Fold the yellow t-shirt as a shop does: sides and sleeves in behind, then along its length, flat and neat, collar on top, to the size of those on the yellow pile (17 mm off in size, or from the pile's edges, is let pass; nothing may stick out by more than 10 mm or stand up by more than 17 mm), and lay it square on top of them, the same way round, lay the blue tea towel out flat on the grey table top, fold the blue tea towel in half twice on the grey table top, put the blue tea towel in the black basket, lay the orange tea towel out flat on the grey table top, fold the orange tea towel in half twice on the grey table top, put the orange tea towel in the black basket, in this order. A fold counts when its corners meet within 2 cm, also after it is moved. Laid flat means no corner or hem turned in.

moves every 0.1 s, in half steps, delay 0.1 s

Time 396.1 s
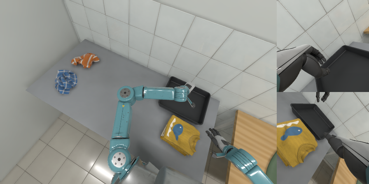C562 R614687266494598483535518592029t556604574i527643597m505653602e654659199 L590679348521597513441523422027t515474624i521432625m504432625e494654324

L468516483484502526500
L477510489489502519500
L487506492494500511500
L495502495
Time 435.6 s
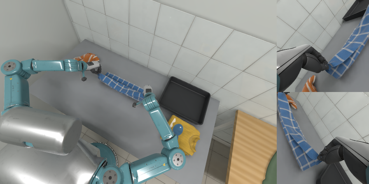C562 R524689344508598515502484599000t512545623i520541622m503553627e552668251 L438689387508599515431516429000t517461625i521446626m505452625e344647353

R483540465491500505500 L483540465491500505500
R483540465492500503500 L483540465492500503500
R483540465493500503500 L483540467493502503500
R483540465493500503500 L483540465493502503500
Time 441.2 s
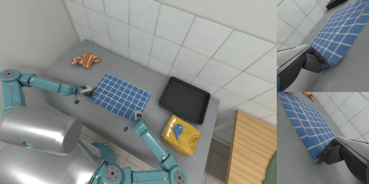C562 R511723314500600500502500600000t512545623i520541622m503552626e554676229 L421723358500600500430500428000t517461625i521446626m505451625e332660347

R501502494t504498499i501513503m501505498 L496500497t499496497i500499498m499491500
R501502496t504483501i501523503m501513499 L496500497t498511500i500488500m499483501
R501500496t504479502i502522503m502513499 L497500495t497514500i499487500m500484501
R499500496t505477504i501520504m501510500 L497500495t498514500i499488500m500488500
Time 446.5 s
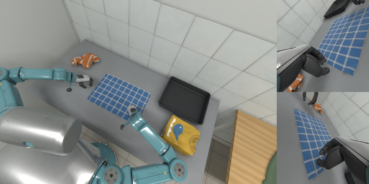C562 R499707317501600500477500597016t516535622i521560624m504571624e554673239 L419705369500600500418500443022t515471624i521435626m504434626e327652343

R442500526500470500500t501514495i499490497m500489498 L495500534502516500500
R442500524500468500500t499496502i500503501m500498501 L495500534500516500500
R440500521500468502500t500498502i500502501m500500501 L495500534500516500500
R438500521502470502500t499487504i501510503m500503502 L495502532500514500500
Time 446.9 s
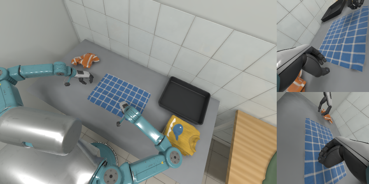C562 R487707322501600500455501589008t516538622i520558624m504564624e551675252 L417704376500600500411500454022t515471624i521435626m504434626e327652343

R436500521502470500500 L497502532500514500500
R434500521500468500500 L495502532500516500500
R433502518500468500500 L493502531500516500500
R431502518500470500500 L496502530500514500500
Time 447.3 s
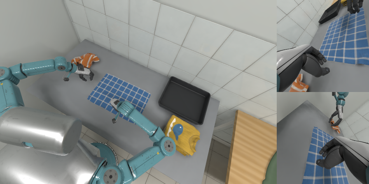C562 R475707326501600500438500579021t515529624i521565625m504565625e545677264 L417705382500600500407500463022t515471624i521435626m504434626e329653345

R429500516500470500500e463498557 L496502528500514500500
R429500516500468500500e462496555 L496502528502516500500
R427502514500468502500 L496504526502516500500
R425502513500470502500 L496504524500516500500
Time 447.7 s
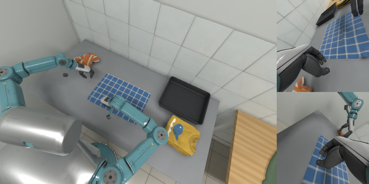C562 R458708330501600500420501560022t515529624i521565626m504565625e537677277 L416705389500600500403500475022t515471624i521435626m504434626e331654346

R423502513502470500500 L495506523500514500500
R422502511502468500500 L496506524500514500500
R420504508500468500500 L497506522500514500500
R418504508500470500500 L497506520500516500500
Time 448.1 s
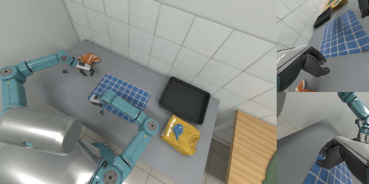C562 R441708333500600500408500540022t515529624i521565626m504565625e525677288 L415707394500600500401500486022t515471624i521435626m504434626e335655349

R416504508500470500500 L495508518500516500500
R418504508500470502500 L496510516500514500500
R424504507500472502500e435486533 L498508512502512500500
R433504504502476500500e445470528 L499508508500510500500
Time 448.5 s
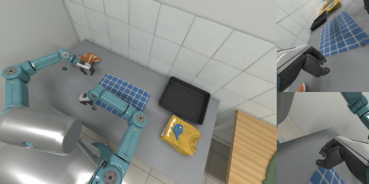C562 R425709334500600500402500521022t515529624i521565626m504565625e509677297 L414708398501600500400501496022t515471624i521435626m504434626e338657351

R445502502502482500500e458464522 L499506506500510500500
R459502502500488500500e467470515 L499504506
R475502502500492500500e480478509 L499504504500504500500
R486500502e489484506
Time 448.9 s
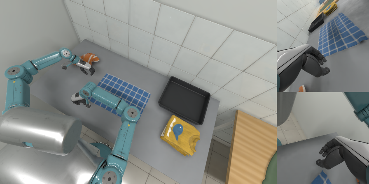C562 R413710335501600500400501506022t515529624i521565626m504565625e499671302 L414709399501600500400501503022t515471624i521435626m504434626e341658352

R494500499500498502500e498492502
hold
R500500500
hold
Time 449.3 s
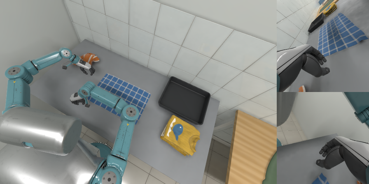C562 R411710335500600500400500504022t515529624i521565626m504565625e498668303 L414710399501600500400501504022t515471624i521435626m504434626e341658352

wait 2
B500503496
B499511485
B499523469
B500534454
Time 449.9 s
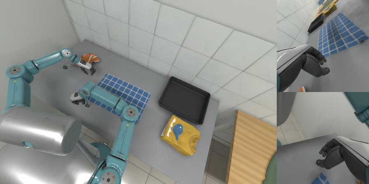C562 R412710336500600500400500506022t515529624i521565626m504565625e497669302 L415710400501600500400501505022t515471624i521435626m504434626e342658354

B500542443
B500547435
B500549432
B501548434
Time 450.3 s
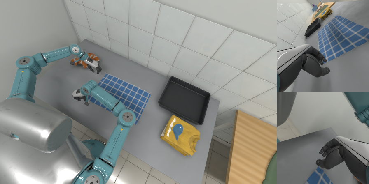C562 R413710342500600500402500520022t515529624i521565626m504565625e493669295 L426710405501600500402501519022t515471624i521435626m504434626e348658372

B501544439
B500537448
L502500498502500500500 B499528461
L500498498 B499516477
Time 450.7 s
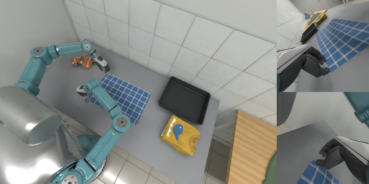C562 R417710351500600500409500541022t515529624i521565626m504565625e486669289 L443710409500600499408501540022t515471624i521435626m504434626e358658392

hold
hold
hold
hold
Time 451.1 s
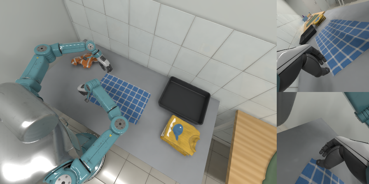C562 R418710352500600500410500544022t515529624i521565626m504565625e484669287 L447710409500600500410500544022t515471624i521435626m504434626e361658396

hold
hold
R502510500 L500510500
R502520500e502500498 L500520500
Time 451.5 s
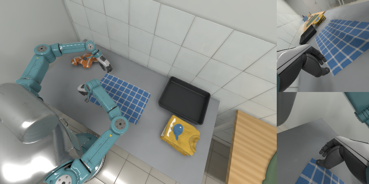C562 R418710352500600500410500544022t515529624i521565626m504565625e484669287 L447710409500600500410500544022t515471624i521435626m504434626e361658395

R504532499e507494497 L502532500
R506536499e505502497 L504538501
R508540499 L504540501
R506538499 L502540500500502500500
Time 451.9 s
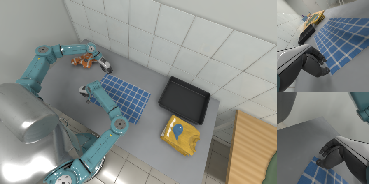C562 R419716352500600500410500544022t515529624i521565626m504565625e485669287 L447716410500600500410500544022t515471624i521435626m504434626e361660395

R504534499 L502534502
R504526501 L502524502
R502514500 L500512500
hold
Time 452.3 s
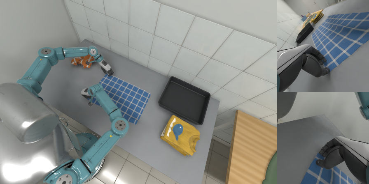C562 R420723352500600500410500544022t515529624i521565626m504565625e485673286 L447723410500600500410500544022t515471624i521435626m504434626e363663395

L500500500
hold
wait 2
R502498500
hold
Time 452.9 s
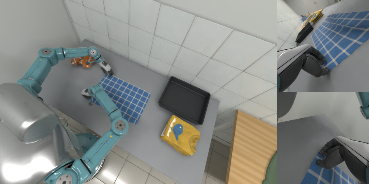C562 R420723351500600500410500544022t515529624i521565626m504565625e485673286 L447723410500600500410500544022t515471624i521435626m504434626e363664395

R502500498
hold
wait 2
L500502500
R500504500 L500504500
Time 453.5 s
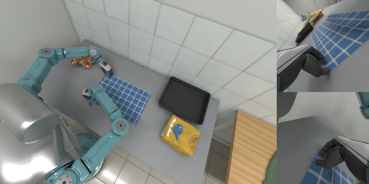C562 R421723351500600500410500544022t515529624i521565626m504565625e485673285 L447723410500600500410500544022t515471624i521435626m504434626e363664395

R500506500 L500506500
R500506500 L500506500
R500506500 L500506500
L500508500
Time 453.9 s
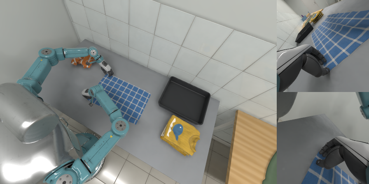C562 R421724351500600500410500544022t515529624i521565626m504565625e485674285 L447724410501600500410500544022t515472624i521435625m504435626e363664395

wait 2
Rt500506500i500495500m500495500 Lt500495500i500505500m500505500
R502506500 L502506498
R504506499i500494500m500495500 L504508499t500495500i500505500m500505500
R507506497t500505500i500494500m500495500 L504508499t500495500i500506500m500505500
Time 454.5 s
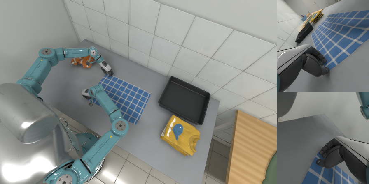C562 R421724351500600500410500544016t515531625i521562626m504562626e485674285 L448724410501600500410500544016t515469624i521438626m504438626e363664395

R507506497t500505500i500494500m500495500 L502506498i500505500m500505500
R506506499t501504500i500494500m500495500 L502506498t500495500i500506500m500505500
R506506499t501505500i500493500m500494500 L504508499500500502500t500495500i500506500m500505500
R507504497t500505500i500493499m500494500 L504508499t500494500i500506500m500505500
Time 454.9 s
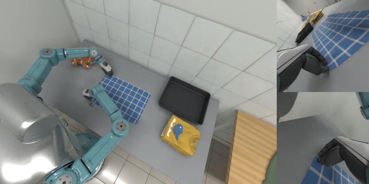C562 R422724351500600500410500544005t515536625i521556626m504557626e486674285 L449724409501600500410500544007t515465625i521444626m504444626e364664395

R507506497t500505500i500493499m500494500 L502508498t500494500i500506499m500505500
Rt500506500i500494498m500494499 Lt500494500i500506499m500505500
Rt500507499m500495499 Lt500493500m500505500
Lt500492499
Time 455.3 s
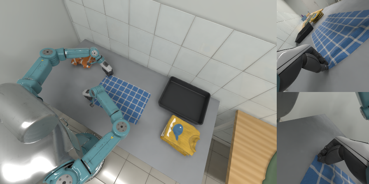C562 R422724350500600500410500544000t515540625i521550625m504551626e487674284 L449724409500600500410500544000t515461625i522450626m504449626e365664395

Rt501509497i499495498m500497499 L498508500t501489496i499507497m500503498
Rt503523490i498485494m501493496 Lt503473490i497516493m501508496
Rt505535481i496477488m501488493 L500506500t505460480i496524487m501512492
Rt506537478i498473485m501487492 Lt506457478i495525486m501513493
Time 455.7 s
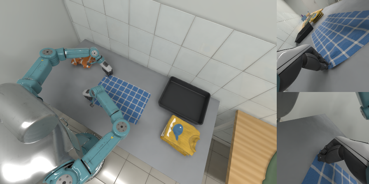C562 R422724350500600500410500544000t514543625i520550626m504548625e487674284 L449724409500600501410500544000t514458625i522453625m504453625e365664395

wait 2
Ri497475486
Rt506534480
R502502500
R502498500 L500498500
R502492500 L500494498
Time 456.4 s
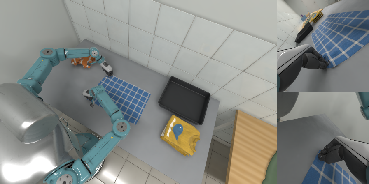C562 R422724350500600500410500544000t514546623i521549625m505547625e487674284 L449724409500600501410500544000t513454625i522453625m504454625e365664395

R500488500 L502490498
R500488500 L502486498
R500488500 L502486500
R500490500 L502490500
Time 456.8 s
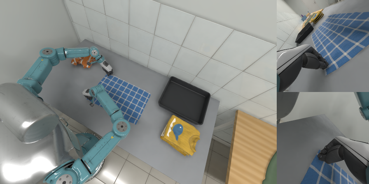C562 R423722350500600500410500544000t514546623i521549625m505547625e487673284 L450722408500600500410500544000t513454625i522453625m504454625e365663395

R500494500t502500500i500499500m500502500 L500494500t502501500i499499500m500498500
Lt502503500i499496501m500496500
L500500500m500496500
Rt501509497i499494498m500499499
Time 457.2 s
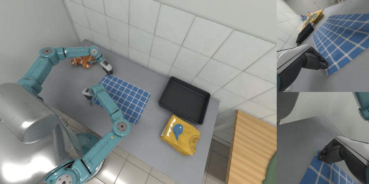C562 R423720350500600500410500544000t515543624i522551626m505549625e487672284 L450721408500600500410500544000t514457625i522450626m504452625e365663395

Rt501509497i499495498 Lt502490496i499507497m500502499
Rt501505498i500497499m499500500 Lt502489496i499508497m500502499
Rt500500499i500500499m499501500 Lt501495498i500504499m500501500
Rt500500499i500501500 Lt501498499i500501499m500499500
Lt501499499i500501499
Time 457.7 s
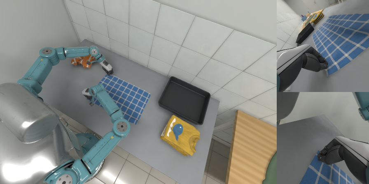C562 R423720350500600500410500544000t514542624i522550625m504549625e487672284 L450721408500600500410500544000t514456624i521449626m504451625e365663395

Rt501503499i500501500 Lm500499500
Rt501504499i500501500m501499500 Lt501497498i500502499
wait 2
Rt501503499 Lt500497499i500502500
Rt501498499i501507501m500504500 Lt500503500i500497501m500495501
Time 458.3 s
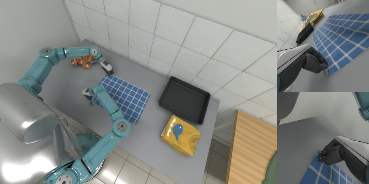C562 R423721350500600500410500544000t513541624i521549625m504550625e487672284 L450721408500600500410500544000t514457623i522449625m504450625e365663395

R498502500498500498500t501488500i502516502m500510500 L498502502t500513501i501488501m500486501
Rt501482500i501518501m500522502 L498502502500500502500t500519501i501485500m500483501
R498502502i500518499m500516500 L498502502t500517501i500483500m500485500
R498502502500500498500 L498502500502500502500
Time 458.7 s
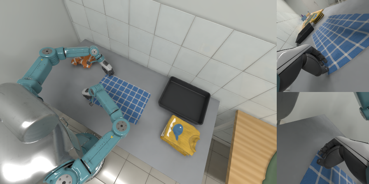C562 R422721350501600499410501544020t514528624i523563627m504564626e487672285 L450721409499600500410499544019t514471624i523437626m504436626e365663395

Lt501504500i499495500
R496500501498500498500 L498502502
R496502501i499500500 L497502504500500502500
R496502501498500498500t500501500 L496502501t500499500i499501499
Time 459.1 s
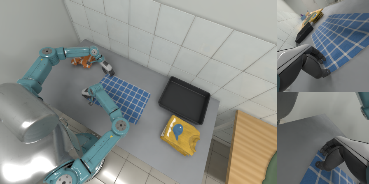C562 R422721351502600499410503544033t514522624i522571626m504569625e486672285 L449721409498600501410498544032t515477624i522430626m504430625e365663395

R498502500t501501501i499499500 L498500500502500502500t500499500
hold
L500500500
hold
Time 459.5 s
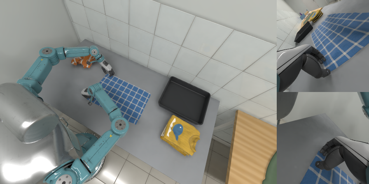C562 R421721351503600498410504544032t515523624i521570626m504569625e485671286 L449721409497600501410497544031t515476624i521431625m504430625e365663395

hold
R500502500 L502502500
R500504500 L506504499
R500506500 L508506497
R500506500 L508508497
R500506500 L507506497498500498500
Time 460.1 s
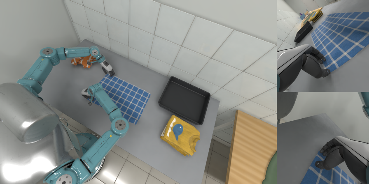C562 R421722351503600498410504544031t515523625i521570626m504569625e485672286 L449722409497600501410497544031t515476624i521431625m504430625e366663395

R500506502502500500500 L504504499
L502502500
L502502500
hold
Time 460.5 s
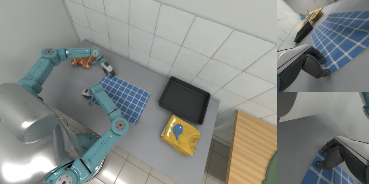C562 R421723351503600499410503544031t515523625i521570626m504569625e485673286 L451723408498600501410498544031t515476624i521431625m504430625e367664395

L500500500
hold
R500504500 L500502500
R500506500 L500506500
R500508500 L500508500
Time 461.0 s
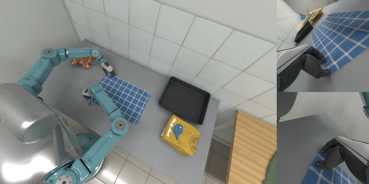C562 R421724351503600499410503544031t515523625i521570626m504569625e485673286 L451724408498600501410498544031t515476624i521431625m504430625e367664395

R500510498 L500508500
L500510500
R502510498498500500500m500501500 Li500499501
L498510502m500498501
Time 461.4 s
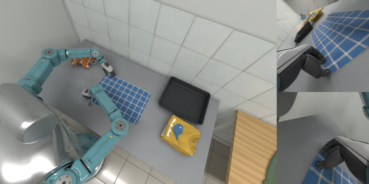C562 R421724351502600500410502544031t515523625i521569625m504569625e485673285 L451724408499600501410498544030t515476624i521431625m504431625e367664395

R502508500i501501500
Rt500501499 Li500498501
hold
Li500497501
Rm499501501 Lm500498501
R502508498t500502501i500499501m500499501 Lt500497500i500502500m500502500
Rt500503501i500497501m500496501 L500512500t500495500i500505500m500505500
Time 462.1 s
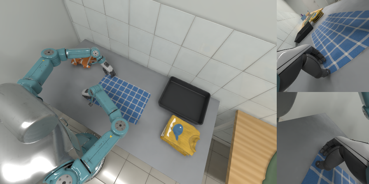C562 R421724351502600499410502544030t515524624i521569625m504569625e485674286 L451724408499600500410499544030t515476624i521431626m504431625e367665395

R504508499t500504500i500496500m500495500 Li500506500
Rt500506500i500495500m500495500 L500510500t500495500i500505500m500505500
R504508499t500506500i500494500m500495500 Lt500496500i500506500m500505500
R504508499m500495500 Lt500495500i500506500m500505500
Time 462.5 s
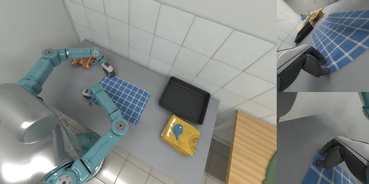C562 R421724351502600500410502544022t515528624i521566625m504565625e485674285 L451724408499600500410499544021t515472624i521436626m504435625e367665395

R506508499t500505500i500495500m500495500 L498512500t500495500i500506500m500505500
Rt500506500i500495500m500495500 L500512500t500495500i500506500m500505500
R504508499i500495500m500495500 Lt500495500i500506500m500505500
R504508499t500506500i500495500m500495500 L498510500t500495500i500506500m500505500
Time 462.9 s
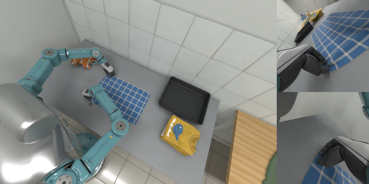C562 R422724351502600499410502544011t515533625i521559625m504559625e486674285 L452724408499600501410499544009t515466625i521443626m504442625e367665395

R504508499t500506499i500495500m500495500 L500512500t500495500i500506500m500505500
Rt500506499i500495500m500495500 Lt500495500i500506499m500505500
R502508498t500506500i500495500m500495500 L500510500t500494499m500505500
R504508499i500495500m500495500 Lt500498499i500503499m500505500
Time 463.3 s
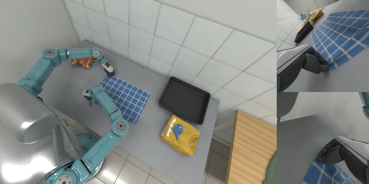C562 R422724350502600499410503544001t515538625i521554625m504554625e486673285 L452724408499600501410498544000t515463625i521449626m504447625e368665395

Rt500502499i500494498m500494499 L500512498t500494498i500504498m500501499
R504508499t500508497m500497498 Lt500490497i499507497m500501498
R506508499t501513496i499492497m500496498 L500510498500500502500t501485496i499508497m500502498
Rt501517495i499492497 Li499508497
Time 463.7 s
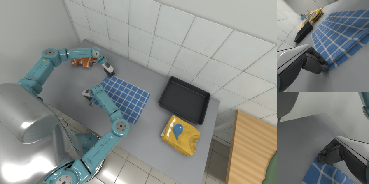C562 R422724350502600499410503544000t515537626i521550625m504549626e486673285 L452724408498600501410498544000t515464625i521451625m504450625e368665395

hold
hold
Lt501485495
Rm501496498
R502508500
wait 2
R504504499t501518494i499491496 L500506500t501483495i498510496m501503499
R507498497500500502500t502524492i498487495m500494497 L502500498t502478492i498513494m501505498
